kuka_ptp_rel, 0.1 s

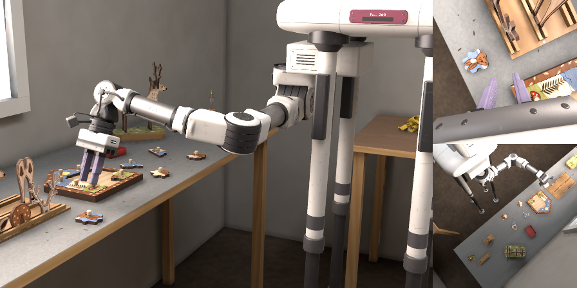R joints -92 85 78 92 115 96 -73, 633 478 928, 9 35 -93, 97 -23 1, 30. Torso joints 607. Base. Camera -262 1586 1385, 42 -87 -25, -90 -43 1

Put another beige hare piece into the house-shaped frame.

PTP_REL {A1 -0.02, A2 0.19, A3 0.20, A4 -1.11, A5 0.51, A6 1.10, A7 -2.68}
